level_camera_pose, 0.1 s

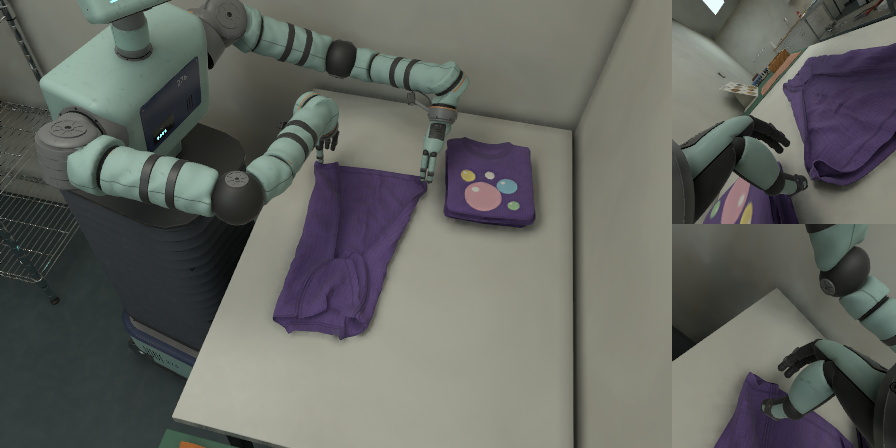R -24 954 963, -4 99 -10, 35 11 93, 42, tips 12 12 104, 18 67 106, 3 67 105. L 210 955 904, -4 98 -18, 21 18 96, 43, tips 12 -12 105, 18 -67 106, 3 -68 105. Base. Camera 1018, 0 79 62, 100 0 0
R494739491496599490535511593042t500500500i500500500m500500500 L552739476496598482521518596043t500500500i500500500m500500500 B500500500

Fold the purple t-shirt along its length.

R495739492496599490531511594040t500501500i500499500m500499500
